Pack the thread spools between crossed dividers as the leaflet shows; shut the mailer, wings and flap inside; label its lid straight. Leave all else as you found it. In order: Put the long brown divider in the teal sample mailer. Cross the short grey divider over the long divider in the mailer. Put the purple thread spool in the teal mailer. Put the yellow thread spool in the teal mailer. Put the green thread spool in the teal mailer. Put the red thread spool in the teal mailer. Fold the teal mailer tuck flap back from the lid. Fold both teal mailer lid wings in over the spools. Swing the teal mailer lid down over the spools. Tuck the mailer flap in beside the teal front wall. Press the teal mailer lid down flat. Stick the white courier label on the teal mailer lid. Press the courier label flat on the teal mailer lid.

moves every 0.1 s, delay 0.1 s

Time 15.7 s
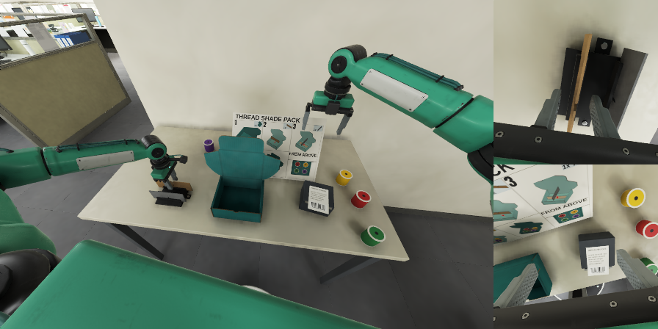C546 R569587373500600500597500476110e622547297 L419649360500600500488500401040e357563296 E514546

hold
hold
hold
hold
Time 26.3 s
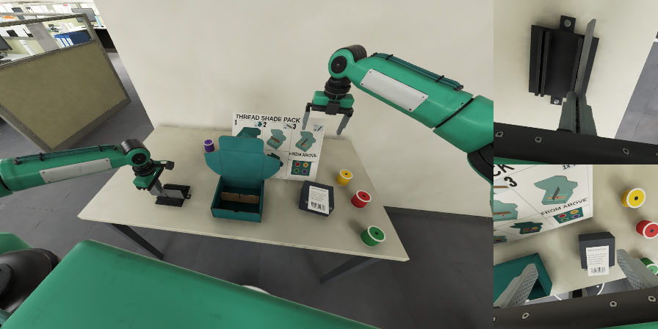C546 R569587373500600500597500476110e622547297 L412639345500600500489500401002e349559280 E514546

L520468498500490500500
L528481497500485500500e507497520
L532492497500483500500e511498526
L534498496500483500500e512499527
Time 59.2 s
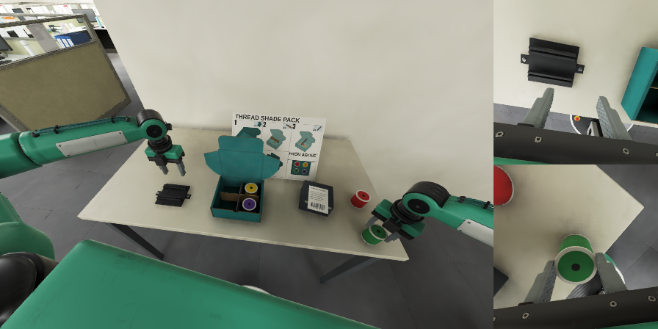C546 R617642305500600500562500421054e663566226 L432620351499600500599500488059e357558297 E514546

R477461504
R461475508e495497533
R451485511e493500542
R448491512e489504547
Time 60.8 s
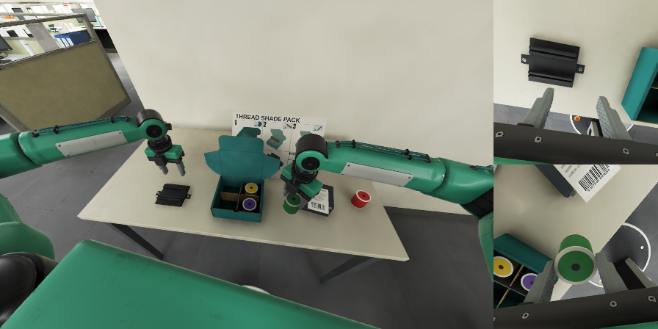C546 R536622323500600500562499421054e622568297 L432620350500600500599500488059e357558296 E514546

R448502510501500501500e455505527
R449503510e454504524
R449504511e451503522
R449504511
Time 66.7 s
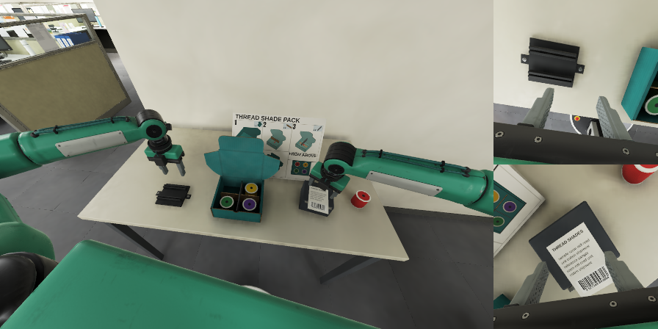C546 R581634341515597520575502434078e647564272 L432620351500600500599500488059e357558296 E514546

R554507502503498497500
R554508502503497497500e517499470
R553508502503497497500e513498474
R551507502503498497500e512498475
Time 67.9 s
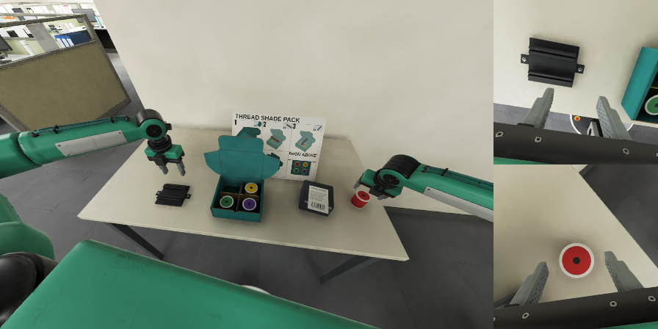C546 R625641344521593529580500441078e658564250 L432620351500600500599500488059e357558296 E514546

hold
hold
R499499500
R498499500
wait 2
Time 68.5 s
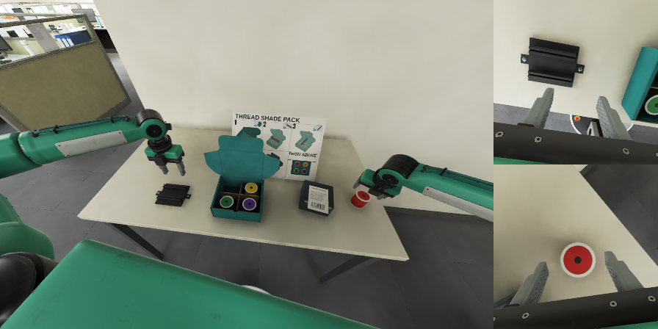C546 R625640344521593529580500441078e658564250 L432620351500600500599500488059e357558296 E514546

hold
R501507498
R502515498500501499500
R502517499
R501516499
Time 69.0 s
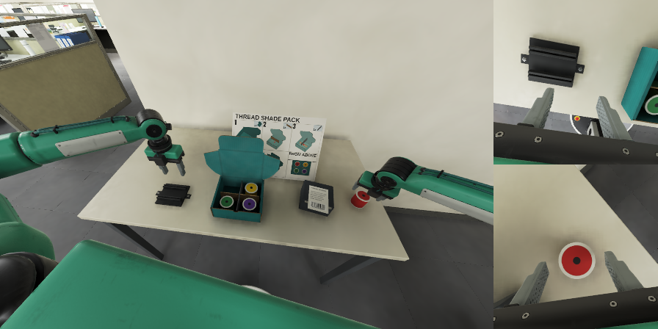C546 R625645344522593529580500440078e658566251 L432620351500600500599500488059e357558297 E514546

R500512499
R500507499
R500503499
hold
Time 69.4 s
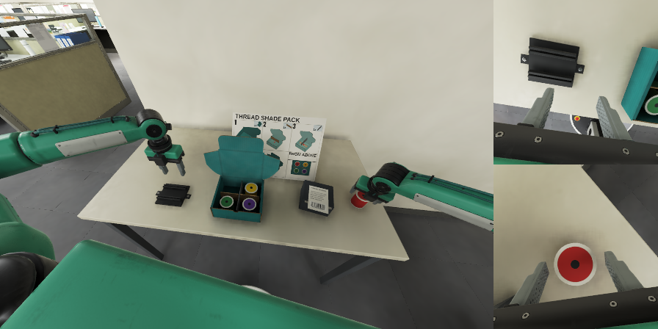C546 R625650344522593529580500440078e657568252 L432620351500600500599500488059e357558296 E514546

hold
R500499499500500500460
R500499499500500500460
R500499499500500500460
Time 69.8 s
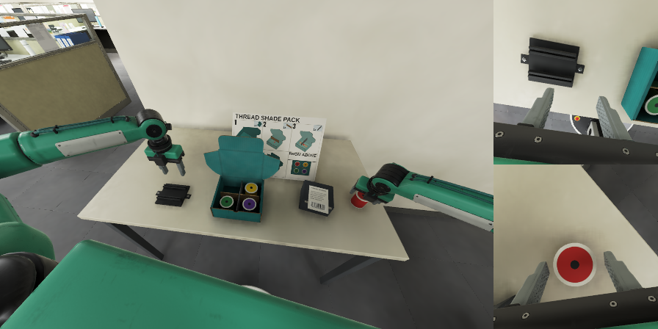C546 R625650344522593529580500440056e657568252 L432620351500600500599500488059e357558296 E514546

R500499499500500500490
R500499499500500500490
R500499499500500500490
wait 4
R500486499e501491500
R499471499
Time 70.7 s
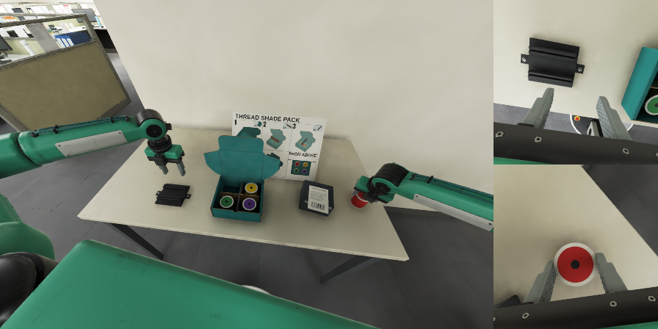C546 R625648344522593529580500440055e657566251 L432620351500600500599500488059e357558296 E514546

R497459499
R492453499500498500500
R476461500500495500500
R459476500499492500500e495491516
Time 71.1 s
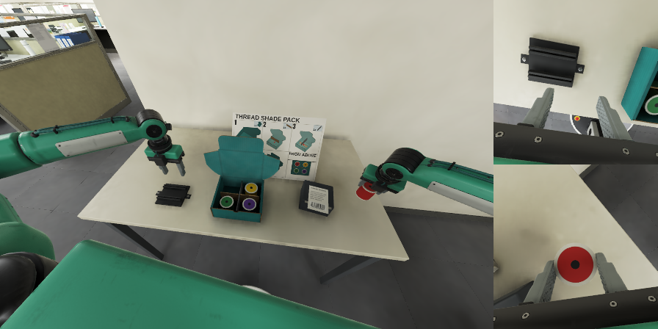C546 R620630344521593530582500443055e658561251 L432620351500600500599500488059e357558297 E514546

R449487501499489500500e490494525
R446492502499488501500e489498526
R446494501500489501500e486500529
R445495500500488501500e484499531
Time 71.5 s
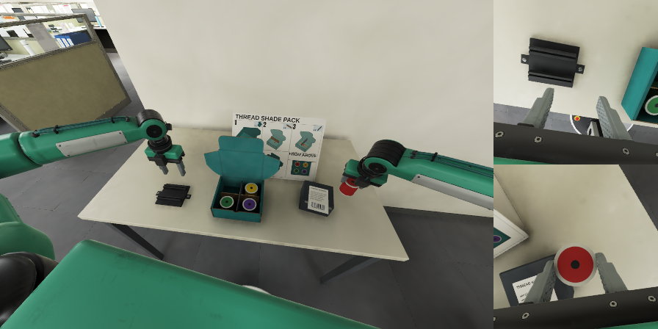C546 R597627345515594532590500457055e653559262 L432621351500600500599500488059e357558296 E514546

R445495501499488501500 Le501500502
R445494501499488501500
R446494501500489500500
R445495500500488500500
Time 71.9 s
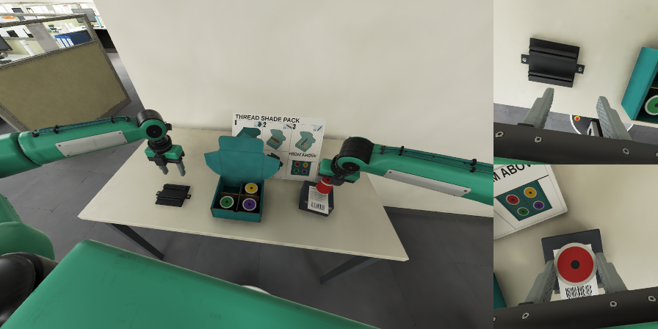C546 R573625345509594533597500474055e645558276 L432621351500600500599500488059e357558296 E514546

R445494500500488501500
R446495500500489501500
R446495501499489501500e468499532
R446495501499488500500e466498531
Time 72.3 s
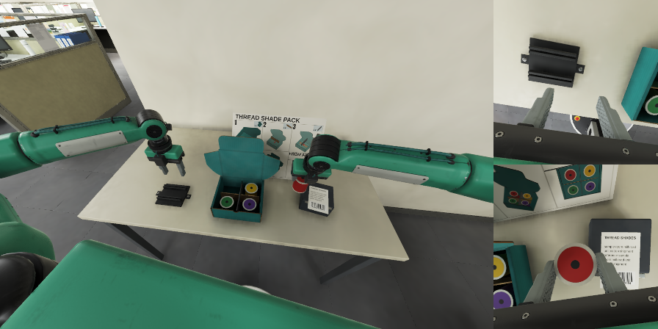C546 R552623346503594533599500489055e635559286 L432621351500600500599500488059e357558296 E514546

R446496502500488500500e465499529
R446498503501488501500e463500527
R447500505501488501500e461504525
R447501506501488501500e460506523
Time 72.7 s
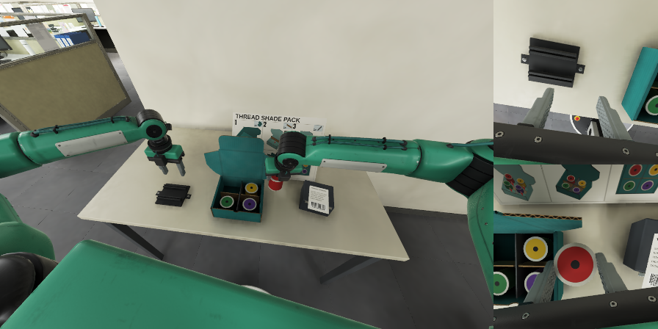C546 R525622348496594533600500510055e615559302 L432621350500600500599500488059e357558296 E514546

R446504508501488501500e456507522
R447505509501489501500e457507519
R449505510502489501500e458506516
R451506509502489500500e457506514
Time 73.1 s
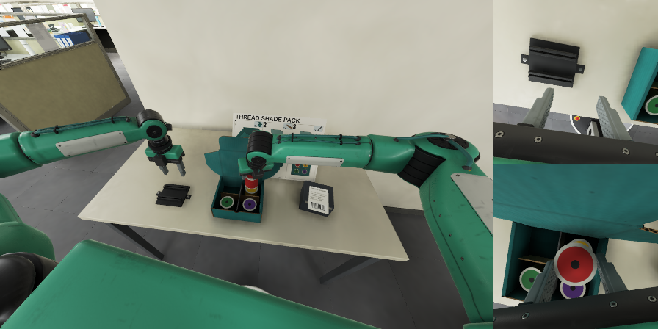C546 R501625352490594533596501527055e596561310 L432621350500600500599500488059e357558296 E514546

R458505508502491500500e464505510
R465504507501492501500
R478502504501494501500
R487501502
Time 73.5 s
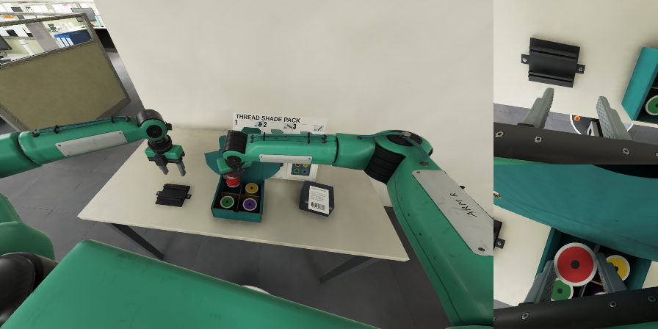C546 R486627355486593533592500538055e583563314 L433621350500600500599500488059e358558296 E514546

R494500500501499500500
hold
hold
hold
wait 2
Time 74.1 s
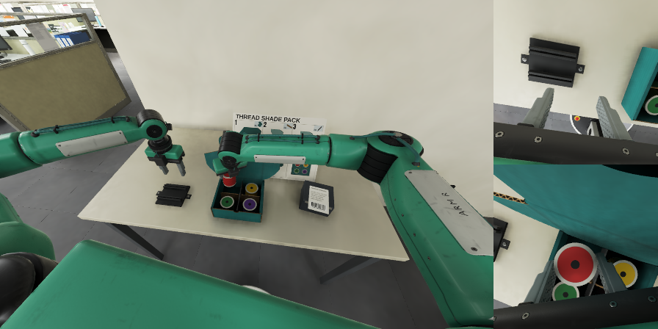C546 R484627355486593533592500539055e581563314 L433621350500600500599500488059e358558296 E514546

R502499499
R503499499
hold
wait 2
R500510499
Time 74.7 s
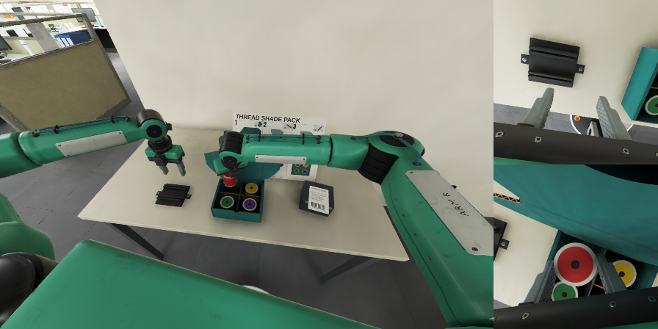C546 R484627356486593533592500539055e582564314 L433621350500600500599500488059e358558296 E514546

R500523499
R501530499
R500531499e495516499
R500529498
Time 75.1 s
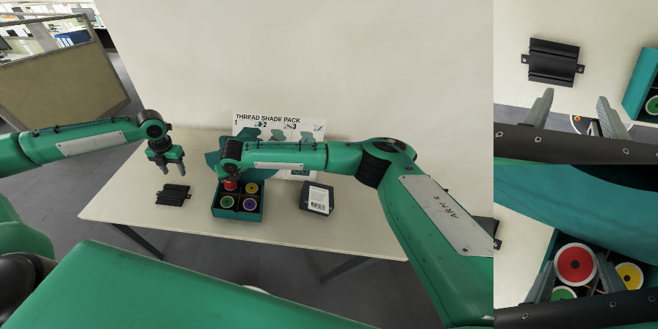C546 R484638356486593533592500539055e580570313 L433621350500600500599500488059e358558296 E514546

R500522498
R501516498
R501512499
R501507499
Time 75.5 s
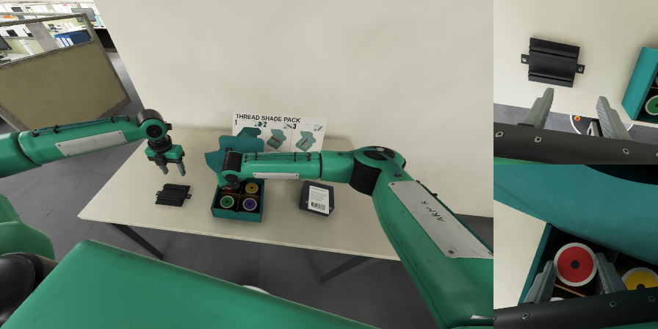C546 R484647355486593533592500539055e580575313 L433620350500600500599500488059e358558296 E514546

R501503499500500500510
R501501499500500500505
hold
hold
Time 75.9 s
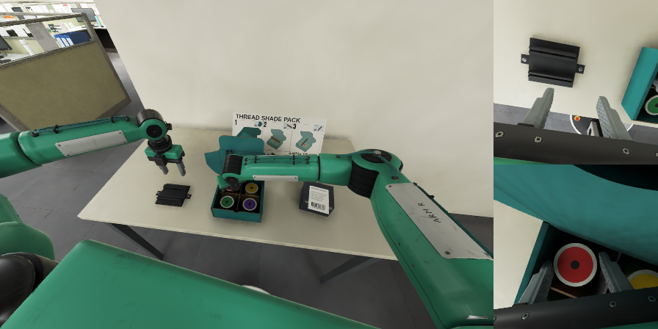C546 R484649356486593533592500539060e579576313 L433620350500600500599500488059e358558296 E514546

hold
hold
R501488499
R501477499
R500466499e502479503
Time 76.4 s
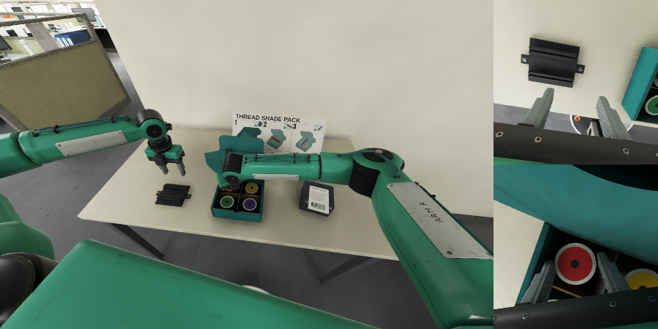C546 R484645356486593533592500539060e580574313 L433620350500600500599500488059e358558296 E514546

R500457498499501500500
R502452497498504500500
R504450496497506500500
R504450494495508500500e498474502
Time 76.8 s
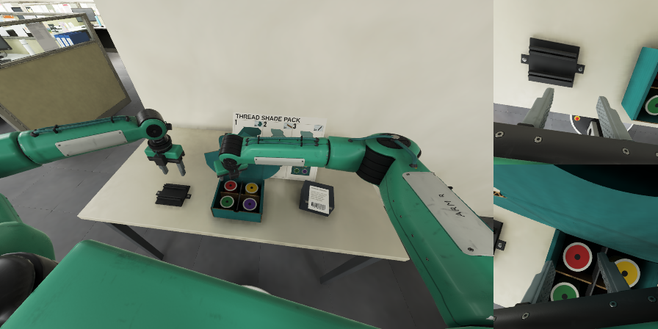C546 R485625355487594531594501535060e582562314 L433620350500600500599500488059e358558296 E514546

R504451494494509500460e497473501 Le500499501
R504450494495510499460
R505450495495510499460
R504451494494509500470
